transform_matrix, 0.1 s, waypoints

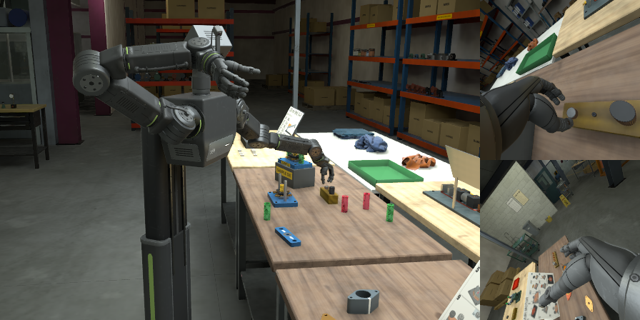R 381 -364 642, 96 14 -23, 6 -95 -30, 81, tips 13 -10 103, 18 89 104, 3 90 105, -11 90 102, -24 88 86. L 337 761 81, 0 0 -100, -41 -91 0, 35, tips 13 -16 104, 20 -63 106, 5 -63 105, -8 -34 55, -18 -32 50. Base. Camera 819 -1458 714, -38 90 -23, 92 39 0
right matrix: 0.264 0.062 0.963 0.381 -0.272 -0.953 0.136 -0.364 0.925 -0.298 -0.235 0.642; gripper: 0.081; thumb: 0.013 -0.010 0.103; index: 0.018 0.089 0.104; middle: 0.003 0.090 0.105; ring: -0.011 0.090 0.102; little: -0.024 0.088 0.086
left matrix: 0.911 -0.413 -0.002 0.337 -0.413 -0.911 0.001 0.761 -0.002 0.000 -1.000 0.081; gripper: 0.035; thumb: 0.013 -0.016 0.104; index: 0.020 -0.063 0.106; middle: 0.005 -0.063 0.105; ring: -0.008 -0.034 0.055; little: -0.018 -0.032 0.050
base: 0.000 0.000 0.000

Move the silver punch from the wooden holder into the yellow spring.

right matrix: 0.264 0.062 0.963 0.380 -0.273 -0.952 0.136 -0.365 0.925 -0.299 -0.234 0.643
left matrix: 0.911 -0.412 -0.002 0.337 -0.412 -0.911 0.000 0.760 -0.002 0.001 -1.000 0.081; thumb: 0.013 -0.016 0.105; middle: 0.005 -0.062 0.105; ring: -0.008 -0.034 0.056
